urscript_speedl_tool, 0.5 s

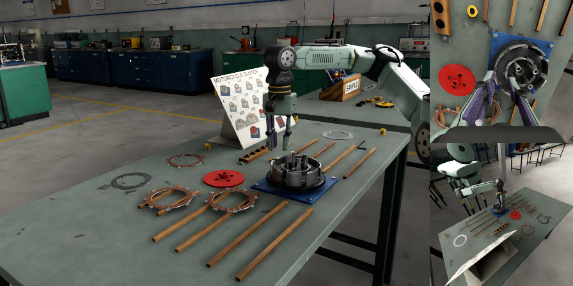R 174 345 1019, 0 100 0, 87 -1 -49, 28. Base. Camera 468, -1 31 95, 100 4 0

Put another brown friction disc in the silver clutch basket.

speedl(in_tool([-0.028, -0.019, 0.004, 0.00, 0.00, -0.32]), a=5)
rq_move(186)
set_base([0.000, 0.000, 0.000])
